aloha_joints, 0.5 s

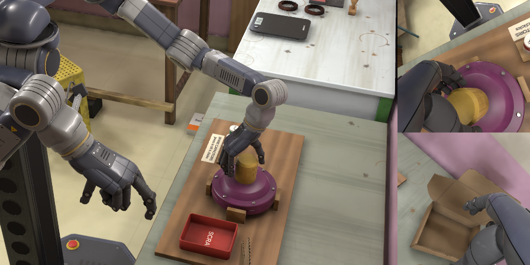R joints 95 66 -42 106 77 -104 -5, 347 -470 405, 0 0 -100, 100 0 0, 96, tips 15 -12 123, 24 105 124, 6 106 125, -10 40 66, -21 39 60. L joints -8 60 -45 40 50 -102 -134, 536 15 135, 34 6 -94, 92 17 34, 67, tips 15 -5 124, 21 -88 126, 4 -88 125, -13 -88 122, -27 -89 109. Torso joints 675. Base. Camera 599 -1160 1123, -13 78 -61, 98 19 4
[-0.140, 1.044, -0.778, 0.692, 0.865, -1.782, -2.335, 0.70, 0.015, -0.005, 0.124, 0.021, -0.088, 0.126, 0.004, -0.088, 0.125, -0.013, -0.088, 0.122, -0.027, -0.089, 0.109, 1.659, 1.150, -0.727, 1.857, 1.343, -1.807, -0.094, 1.00, 0.015, -0.012, 0.123, 0.024, 0.105, 0.124, 0.006, 0.106, 0.125, -0.010, 0.040, 0.066, -0.021, 0.039, 0.060, 0.675, 0.000, 0.000, 0.000]

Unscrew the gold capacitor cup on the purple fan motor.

[-0.143, 1.046, -0.774, 0.683, 0.865, -1.780, -2.325, 0.60, 0.015, -0.016, 0.124, 0.021, -0.082, 0.126, 0.004, -0.084, 0.125, -0.013, -0.082, 0.122, -0.028, -0.083, 0.110, 1.659, 1.150, -0.727, 1.856, 1.343, -1.807, -0.094, 1.00, 0.015, -0.012, 0.123, 0.023, 0.106, 0.124, 0.006, 0.106, 0.125, -0.010, 0.040, 0.066, -0.021, 0.039, 0.059, 0.675, 0.000, 0.000, 0.000]
